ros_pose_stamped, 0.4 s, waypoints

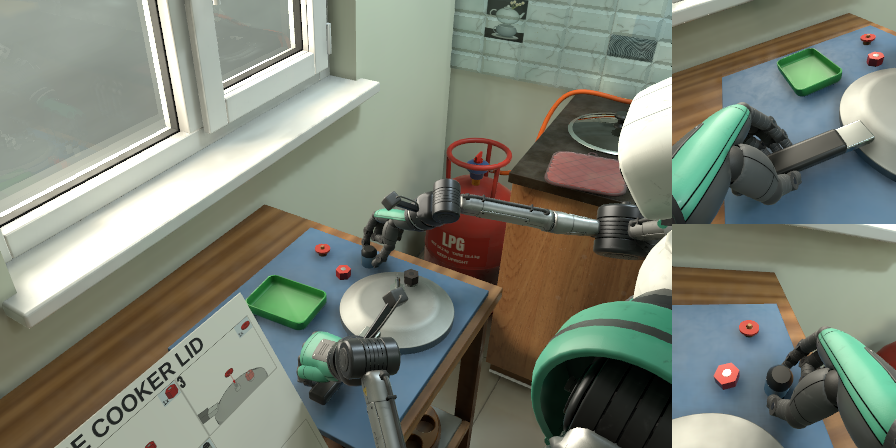R 627 -137 38, 22 35 -91, 89 -45 4, 19, tips 15 25 124, 14 73 125, 6 45 62, -10 42 56, -22 42 51. L 477 145 45, 9 -40 -91, -99 -12 -4, 26, tips 15 -25 124, 20 -66 125, 4 -66 125, -13 -66 122, -28 -65 110. Base. Camera -2 690 819, 54 -62 -56, -76 -64 -3
right_pose: {position: {x: 0.6270, y: -0.1371, z: 0.0376}, orientation: {x: -0.830, y: -0.517, z: -0.190, w: 0.092}}
right_gripper: {position: 0.0192}
right_thumb: {thumb_x: 0.0150, thumb_y: 0.0249, thumb_z: 0.1239}
right_index: {index_x: 0.0144, index_y: 0.0730, index_z: 0.1250}
right_middle: {middle_x: 0.0064, middle_y: 0.0453, middle_z: 0.0624}
right_ring: {ring_x: -0.0098, ring_y: 0.0417, ring_z: 0.0562}
right_little: {little_x: -0.0218, little_y: 0.0418, little_z: 0.0509}
left_pose: {position: {x: 0.4766, y: 0.1450, z: 0.0449}, orientation: {x: 0.729, y: -0.652, z: 0.170, w: 0.124}}
left_gripper: {position: 0.0260}
left_thumb: {thumb_x: 0.0151, thumb_y: -0.0249, thumb_z: 0.1242}
left_index: {index_x: 0.0201, index_y: -0.0658, index_z: 0.1253}
left_middle: {middle_x: 0.0038, middle_y: -0.0660, middle_z: 0.1254}
left_ring: {ring_x: -0.0125, ring_y: -0.0660, ring_z: 0.1216}
left_little: {little_x: -0.0279, little_y: -0.0654, little_z: 0.1096}
base: {forward: 0.0000, left: 0.0000, turn_left: 0.000}

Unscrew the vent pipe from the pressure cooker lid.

right_pose: {position: {x: 0.6267, y: -0.1373, z: 0.0417}, orientation: {x: -0.827, y: -0.521, z: -0.189, w: 0.091}}
right_gripper: {position: 0.0245}
right_thumb: {thumb_x: 0.0150, thumb_y: 0.0195, thumb_z: 0.1239}
right_index: {index_x: 0.0154, index_y: 0.0739, index_z: 0.1250}
right_middle: {middle_x: 0.0064, middle_y: 0.0438, middle_z: 0.0732}
right_ring: {ring_x: -0.0098, ring_y: 0.0407, ring_z: 0.0637}
right_little: {little_x: -0.0214, little_y: 0.0399, little_z: 0.0570}
left_pose: {position: {x: 0.4766, y: 0.1453, z: 0.0450}, orientation: {x: 0.732, y: -0.648, z: 0.170, w: 0.124}}
left_gripper: {position: 0.0117}
left_thumb: {thumb_x: 0.0166, thumb_y: -0.0569, thumb_z: 0.1122}
left_index: {index_x: 0.0202, index_y: -0.0498, index_z: 0.1203}
left_middle: {middle_x: 0.0039, middle_y: -0.0580, middle_z: 0.1220}
left_ring: {ring_x: -0.0118, ring_y: -0.0615, ring_z: 0.1201}
left_little: {little_x: -0.0276, little_y: -0.0631, little_z: 0.1086}
base: {forward: 0.0000, left: 0.0003, turn_left: 0.000}
